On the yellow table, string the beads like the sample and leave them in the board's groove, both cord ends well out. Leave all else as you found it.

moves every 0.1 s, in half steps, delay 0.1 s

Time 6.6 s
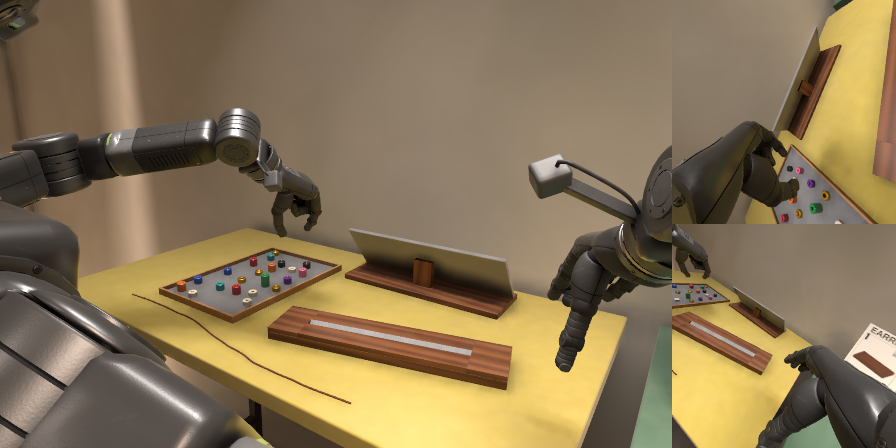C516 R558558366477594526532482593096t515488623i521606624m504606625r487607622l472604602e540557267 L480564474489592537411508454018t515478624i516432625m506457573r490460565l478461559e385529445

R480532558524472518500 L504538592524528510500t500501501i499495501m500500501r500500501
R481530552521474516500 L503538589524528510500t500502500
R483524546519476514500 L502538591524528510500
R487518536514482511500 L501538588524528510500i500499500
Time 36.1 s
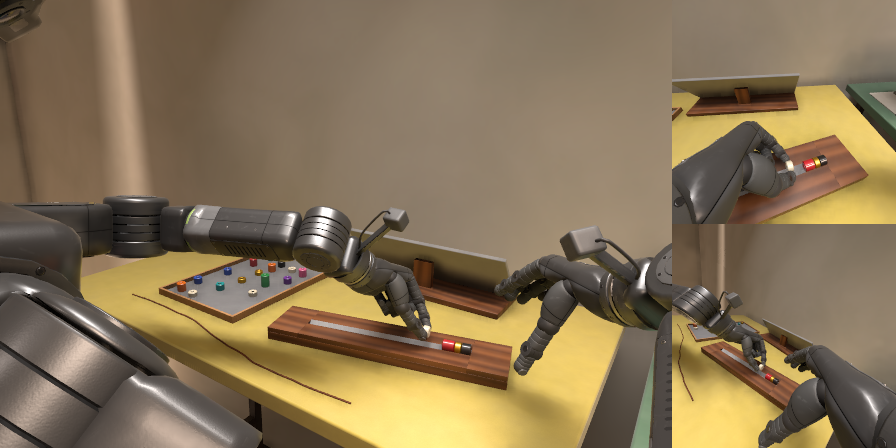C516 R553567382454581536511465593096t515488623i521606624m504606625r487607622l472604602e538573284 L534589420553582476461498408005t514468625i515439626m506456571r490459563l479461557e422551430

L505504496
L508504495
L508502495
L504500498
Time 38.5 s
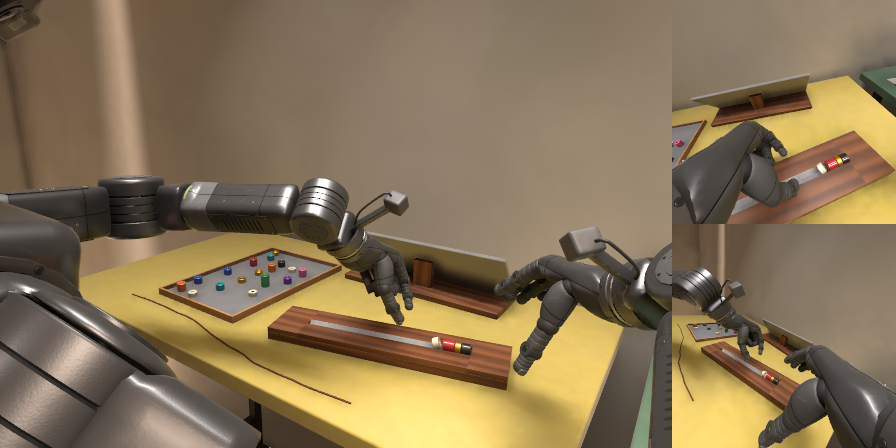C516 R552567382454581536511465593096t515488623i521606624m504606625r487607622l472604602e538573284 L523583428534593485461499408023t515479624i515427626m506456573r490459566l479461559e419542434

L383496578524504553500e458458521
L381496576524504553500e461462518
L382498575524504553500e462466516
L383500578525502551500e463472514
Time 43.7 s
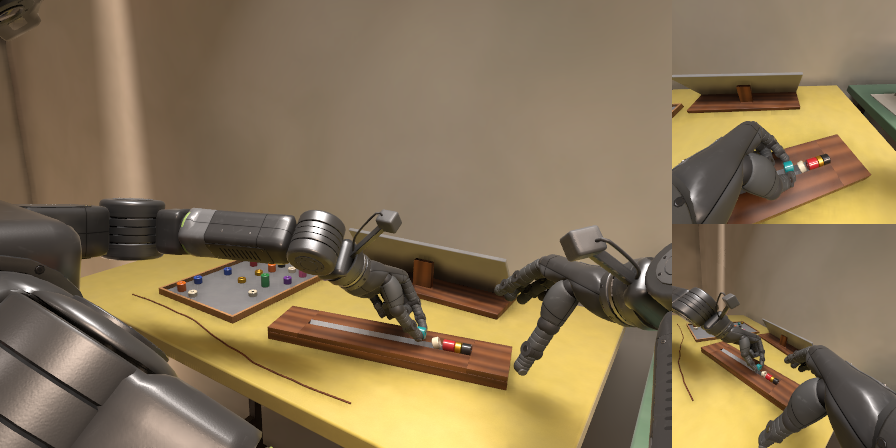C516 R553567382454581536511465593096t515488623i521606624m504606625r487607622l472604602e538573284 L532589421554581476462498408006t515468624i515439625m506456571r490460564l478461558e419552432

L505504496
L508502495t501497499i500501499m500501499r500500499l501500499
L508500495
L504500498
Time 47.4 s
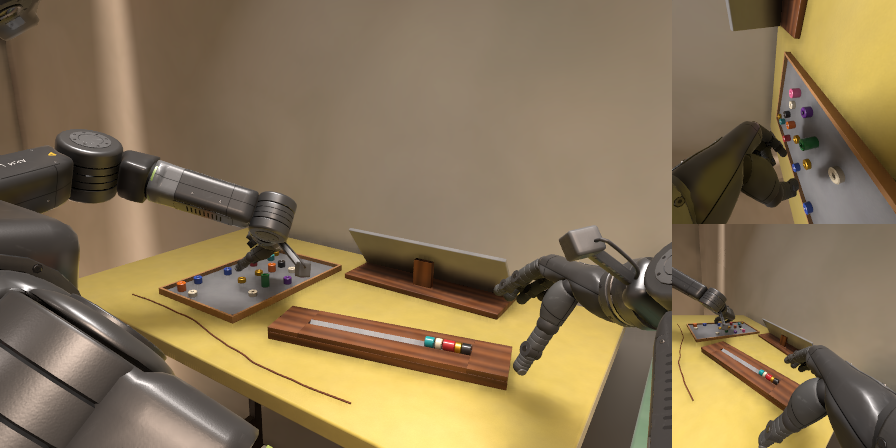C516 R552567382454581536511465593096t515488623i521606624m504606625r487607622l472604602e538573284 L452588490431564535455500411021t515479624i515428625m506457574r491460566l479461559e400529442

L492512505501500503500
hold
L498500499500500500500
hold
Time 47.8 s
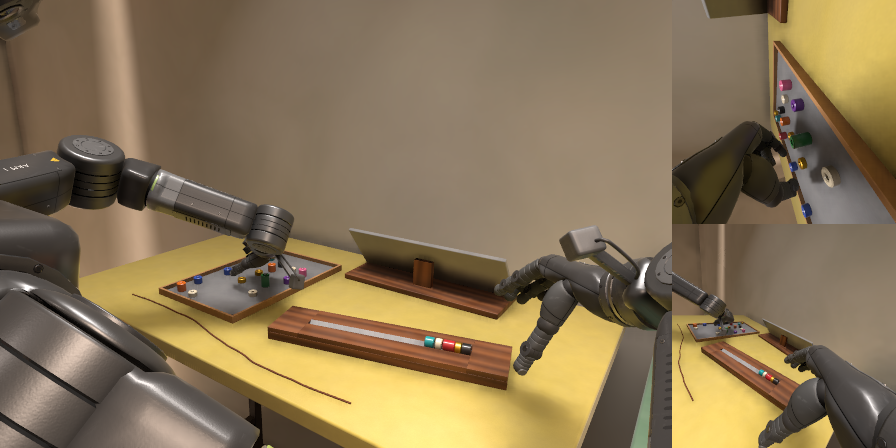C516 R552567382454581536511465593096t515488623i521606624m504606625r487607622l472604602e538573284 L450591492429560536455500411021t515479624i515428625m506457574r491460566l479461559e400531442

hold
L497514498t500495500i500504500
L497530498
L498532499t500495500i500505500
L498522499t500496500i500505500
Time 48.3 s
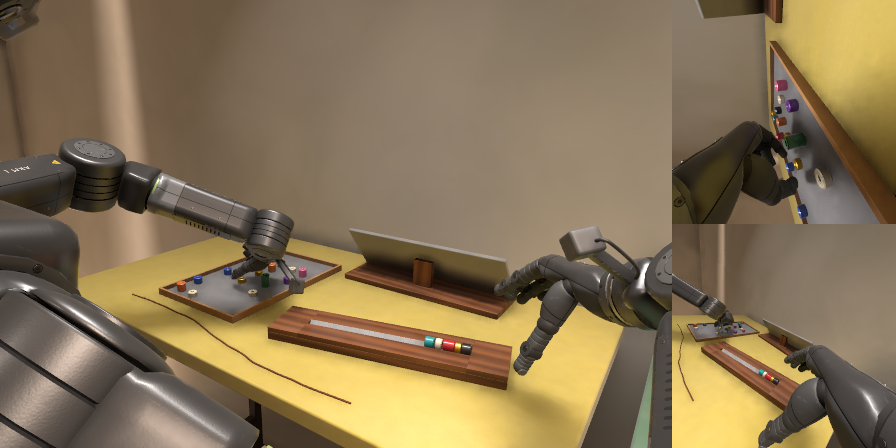C516 R552567382454581536511465593096t515488623i521606624m504606625r487607622l472604602e538573284 L450594492429560536455500411016t515475624i515430625m506457574r491460566l479461559e400533442

Lt500496500i500505500
Lt500496500i500505500
Lt501496500i501506500
L497502501t501496500i501506500
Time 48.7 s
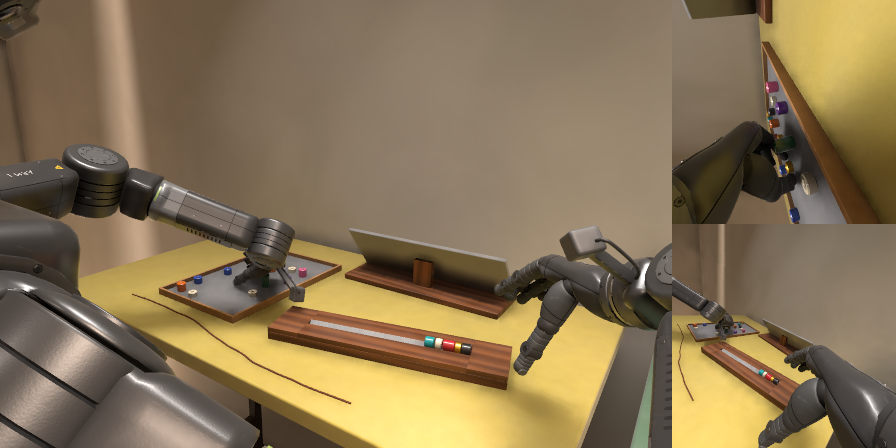C516 R552567382454581536511465593096t515488623i521606624m504606625r487607622l472604602e538573284 L450596492429560536455500411010t514471624i515435626m506457574r491460566l479461559e401535442

Lt501496500i501507500
L496500500t500496500i501508499
L496484500t501498499i501505498
L497464498t501498499i501506498m500500498r500500499l500500499
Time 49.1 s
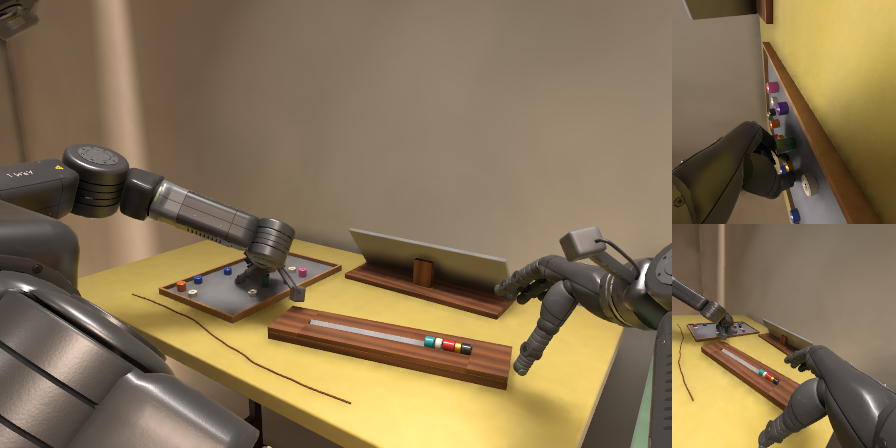C516 R552567382454581536511465593096t515488623i521606624m504606625r487607622l472604602e538573284 L450596492429560537454501411005t515468625i515438627m506457574r491460566l479461559e401535442

L506440490497500493500i501504499r500500498l500500498e494464501
L519430477494500487500m500500497
L543442458489498476500r499500498
L563464441483496463500
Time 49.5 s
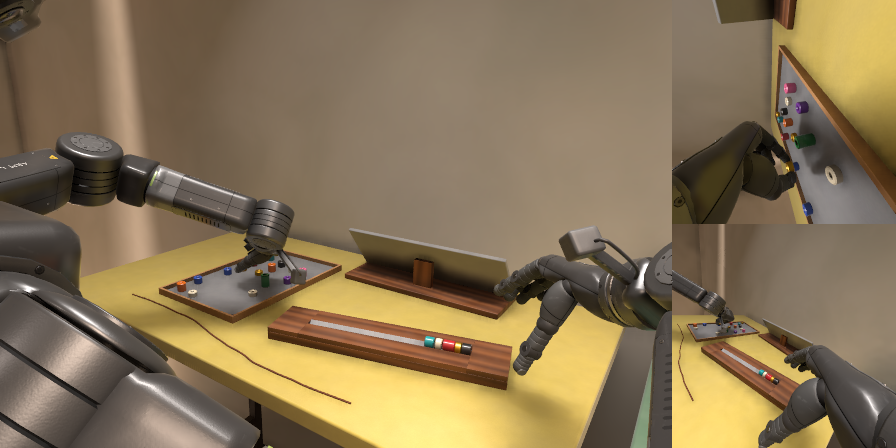C516 R552567382454581536511465593096t515488623i521606624m504606625r487607622l472604602e538573284 L451589491431562536454500411006t515469624i516440626m506457572r491460564l479461558e399529442

L584482423478498453500e518496495
L593490412475498446500e518502495
L599490406474498444500e520508494
L596494407471496444500e519518496
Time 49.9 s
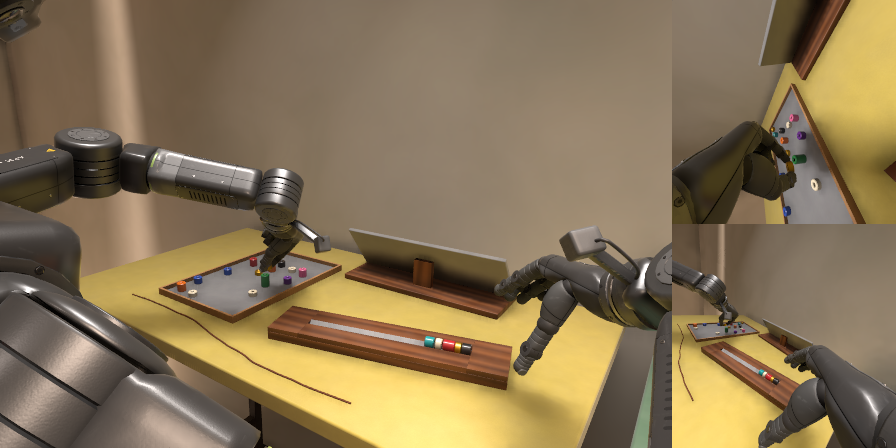C516 R552567382454581536511465593096t515488623i521606624m504606625r487607622l472604602e538573284 L469583476453585524456501410006t515469624i516440626m506457571r490460563l478461557e402527441

L596494407472496442500e519524496
L597496405472496442500e519530496
L596496407472498442500e520532494
L596500407472498442500e521540492
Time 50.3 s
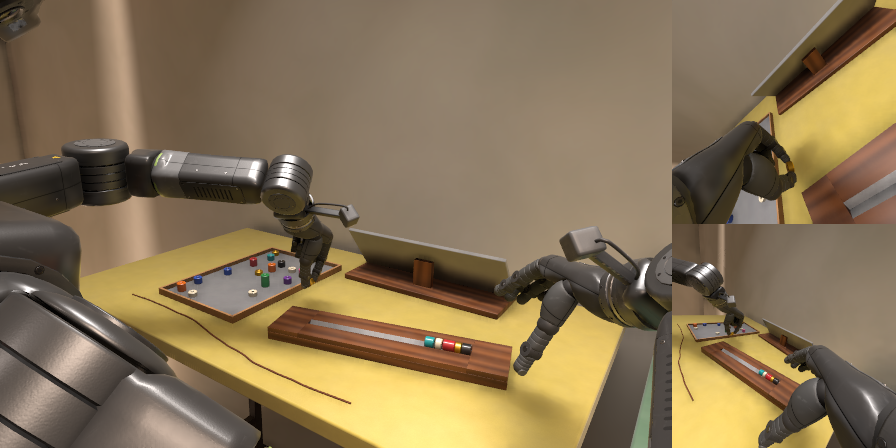C516 R552567382454581536511465593096t515488623i521606624m504606625r487607622l472604602e538573284 L490583457489599506459501409006t515469624i516440626m506457571r490460563l478461557e405531440

L598500408472498442500e525546490
L598504408472496442500e530554486
L597516410473496445500e533562481
L589526414477498450500e535566475
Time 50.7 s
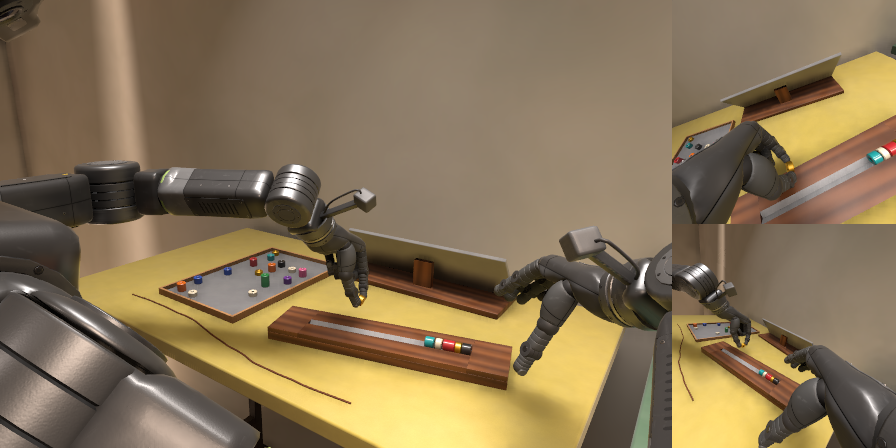C516 R552567382454581536511465593096t515488623i521606624m504606625r487607622l472604602e538573284 L511583438527595488461499408006t515469624i516440626m506457571r490460563l478461557e410540438

L571532431482498461500e530562474
L551530452488498471500e524552477
L528522475493498484500
L511512490497500493500
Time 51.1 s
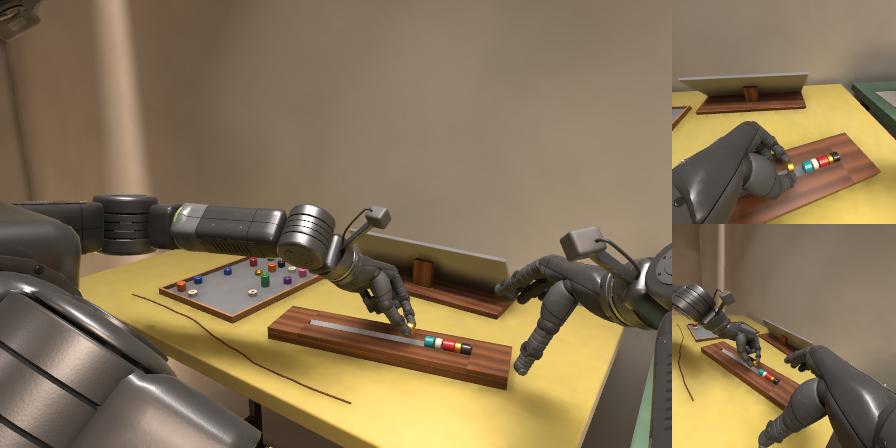C516 R552567382454581536511465593096t515488623i521606624m504606625r487607622l472604602e538573284 L528589423553582476462498408006t515469624i516440626m506457571r490460563l478461557e416552434

L507504497
L507504497
L507502497
L504500498
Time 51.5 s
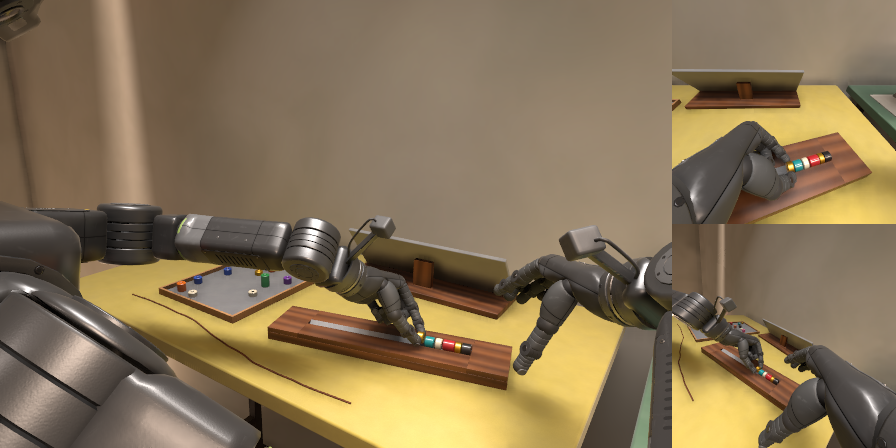C516 R552567382454581536511465593096t515488623i521606624m504606625r487607622l472604602e538573284 L531591421555580475462498408006t515469624i516440626m506457571r490460563l478461557e418554432

L501498498
hold
hold
L498496499502500504500i500502499
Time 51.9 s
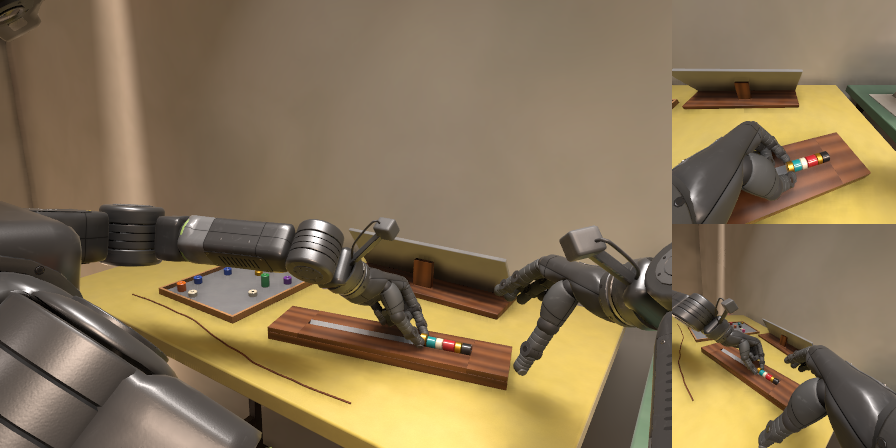C516 R552567382454581536511465593096t515488623i521606624m504606625r487607622l472604602e538573284 L532591421555580475462498408006t515469624i516440626m506457571r490460563l478461557e419554432

L498496499503500507500t500499500i500501500
Lt500501500i500499500
Lt500502500i500499500
Lt500502500i500498500
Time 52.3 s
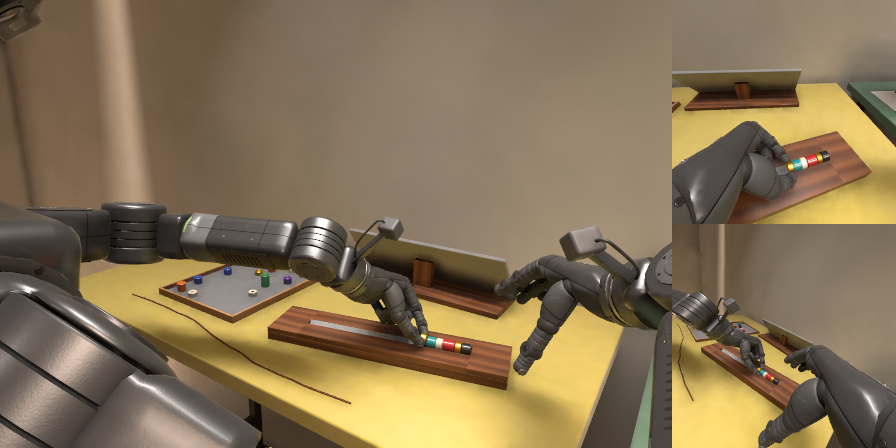C516 R552567382454581536511465593096t515488623i521606624m504606625r487607622l472604602e538573284 L532591421552582476462498408007t515470625i516439626m506457571r490460563l478461557e420553431

L497496501t500503500i500497500
L497486501t500505500i499493500m500500501r500500501l500500501
L496476500502500501500t500509500i499490500m500500502r500500502
L485462505502498504500t500506500m500500502l500500502
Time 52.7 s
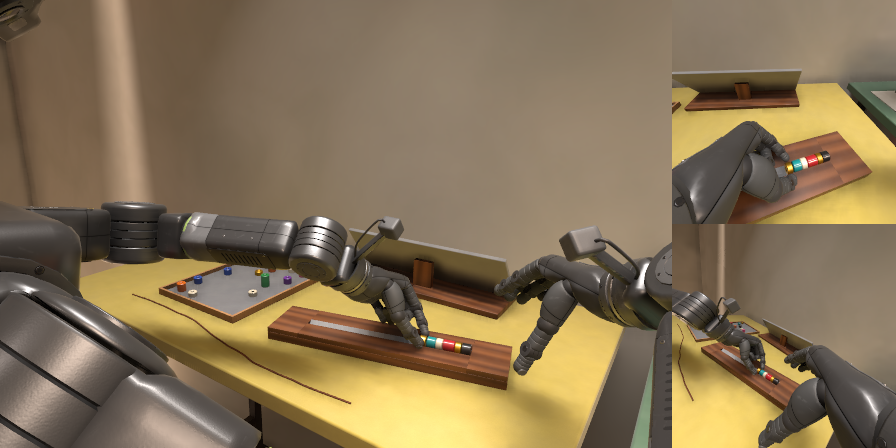C516 R552567382454581536511465593096t515488623i521606624m504606625r487607622l472604602e538573284 L532590421552582476462498408012t515473625i516435626m507457571r490460563l478461557e420553431

L471458512501498510500t500503500i500496499m500500502r500500502
L446466530503494518500l501500501e480460521
L422480541504492528500e468458525
L399488555505488536500e460458527
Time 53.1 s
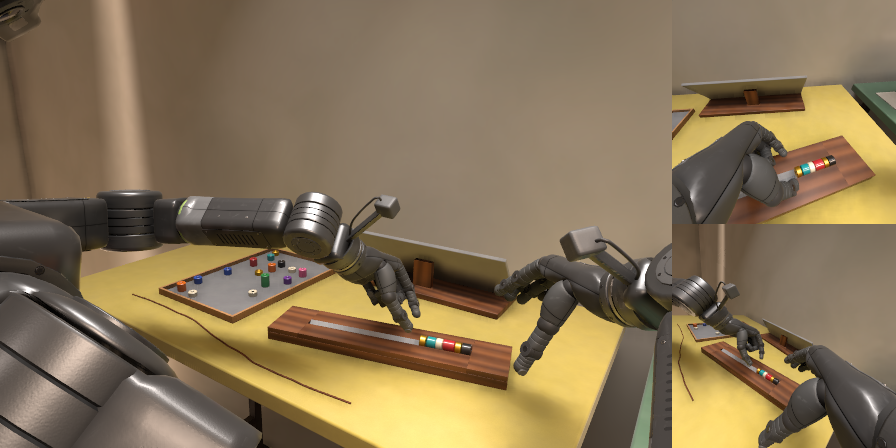C516 R552567382454581536511465593096t515488623i521606624m504606625r487607622l472604602e538573284 L526584424547585478464497407022t515479625i515428625m507457574r490460566l478461559e418547434

L388492562505488541500e455462526
L380496566506486544500e452464524
L379498565506486546500e455466519
L379496565506486546500e457468516
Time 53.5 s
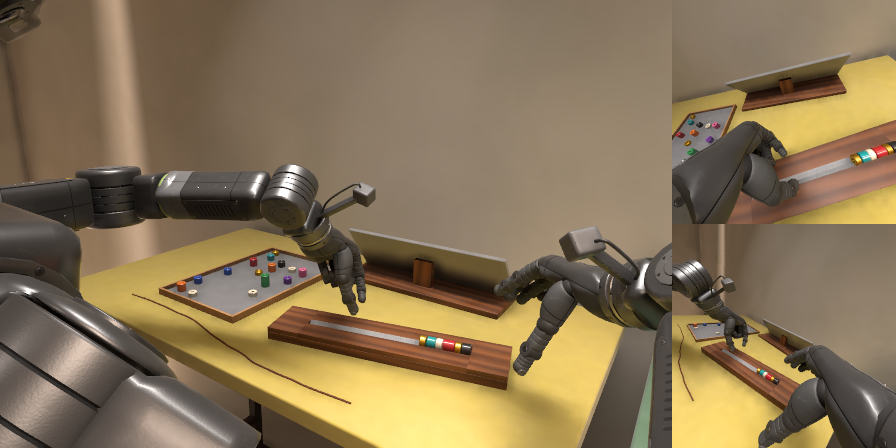C516 R552567382454581536511465593096t515488623i521606624m504606625r487607622l472604602e538573284 L505583436525596485474492404022t515479625i515428625m507457574r490460566l479461559e408540439

L379498568506486546500e457472516
L379500568507486545500e458476514
L379498568507486545500e460478511
L379498568506486546500e460480508
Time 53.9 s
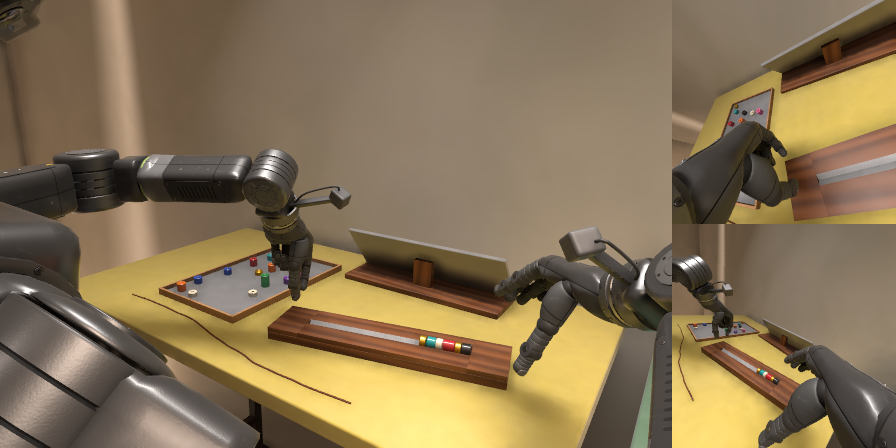C516 R552567382454581536511465593096t515488623i521606624m504606625r487607622l472604602e538573284 L480583449497599490486490402022t515479625i515428625m507457574r490460566l479461559e399534442

L380500566505486545500e465480506
L380502566506486544500e466466505
L382502568507486545500e471452501
L379502568507486545500e476446497
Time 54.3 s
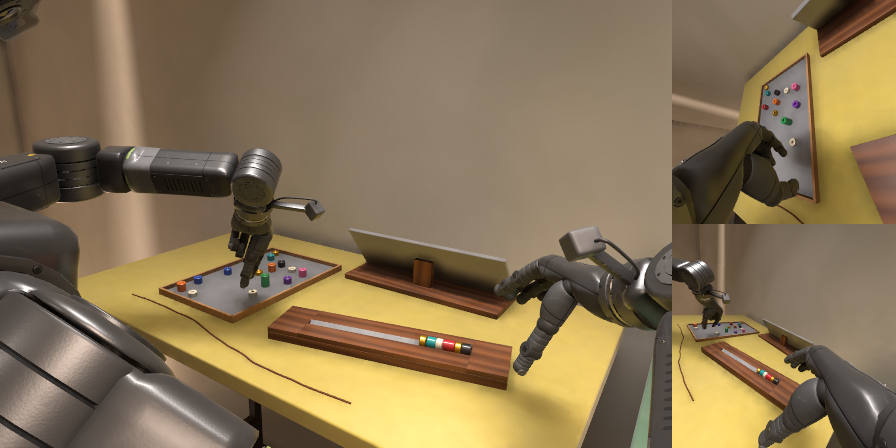C516 R552567382454581536511465593096t515488623i521606624m504606625r487607622l472604602e538573284 L455583463468594492498491400022t515479625i515428625m507457574r490460566l479461559e391529444

L382506568506486544500e481464497
L390514563506488539500e483490501
L405526554505490534500e488512504
L432532537504492524500e495518504
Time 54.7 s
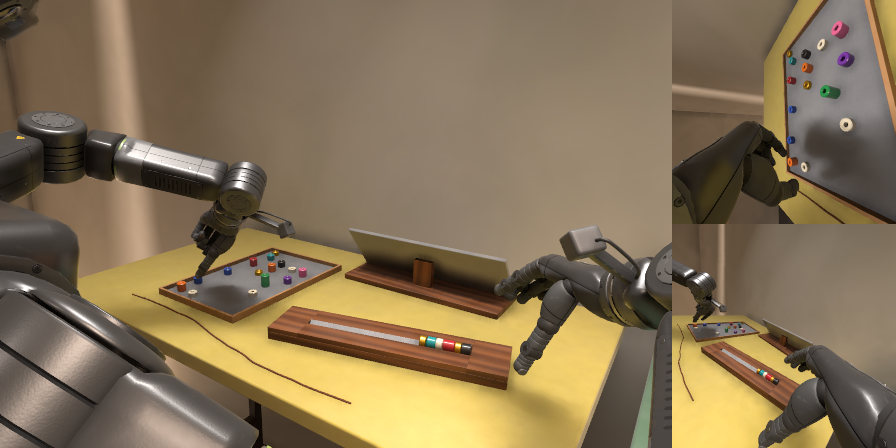C516 R552567382454581536511465593096t515488623i521606624m504606625r487607622l472604602e538573284 L431584476442581491510496401022t515479625i515428625m507457574r490460566l479461559e386522444

L455532523504494517500
L478522509
L492510502
L498502499
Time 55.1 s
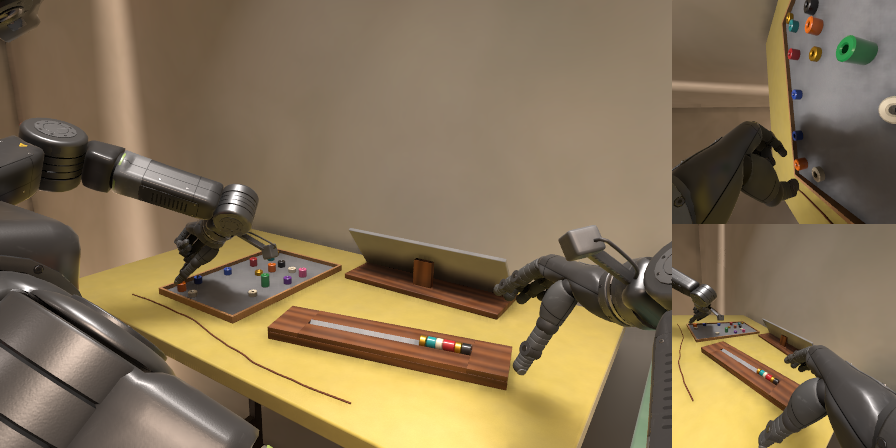C516 R552567382454581536511465593096t515488623i521606624m504606625r487607622l472604602e538573284 L421590482433573490514500401022t515479625i515428625m507457574r490460566l479461559e385525444

hold
hold
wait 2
L498510499t500494500i500504500
L500520500
